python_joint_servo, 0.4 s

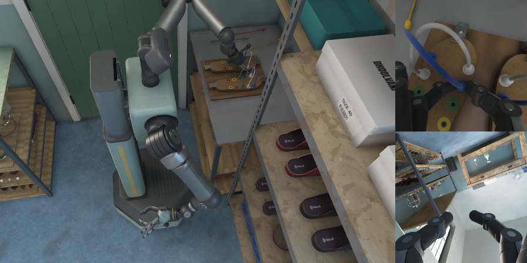R joints 37 29 -137 69 -69 41 -126, -78 -311 483, -99 9 -7, -11 -95 30, 22, tips 0 -21 145, 23 103 129, 0 19 147, -23 103 129. L joints 129 49 -132 124 -70 -20 -99, 565 328 845, 52 24 -82, 25 -96 -12, 5, tips 0 13 144, 23 -84 143, 0 -11 145, -23 -77 145. Torso joints 551. Base. Camera 48 -843 2089, 13 52 -84, 98 -18 4
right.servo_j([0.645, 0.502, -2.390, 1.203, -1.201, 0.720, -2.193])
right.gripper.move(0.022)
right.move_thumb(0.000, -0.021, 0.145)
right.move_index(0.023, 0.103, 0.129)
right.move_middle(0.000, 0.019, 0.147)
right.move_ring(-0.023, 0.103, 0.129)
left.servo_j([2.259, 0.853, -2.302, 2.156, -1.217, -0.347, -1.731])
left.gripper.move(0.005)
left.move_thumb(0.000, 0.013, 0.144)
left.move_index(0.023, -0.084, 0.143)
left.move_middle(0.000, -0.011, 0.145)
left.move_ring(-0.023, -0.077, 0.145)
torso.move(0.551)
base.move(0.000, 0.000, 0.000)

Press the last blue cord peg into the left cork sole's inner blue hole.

right.move_middle(0.000, 0.019, 0.146)
left.servo_j([2.225, 0.859, -2.290, 2.153, -1.215, -0.373, -1.733])
left.gripper.move(0.000)
left.move_thumb(0.000, -0.019, 0.124)
left.move_index(0.023, -0.089, 0.140)
left.move_middle(0.000, 0.035, 0.109)
left.move_ring(-0.023, -0.077, 0.146)
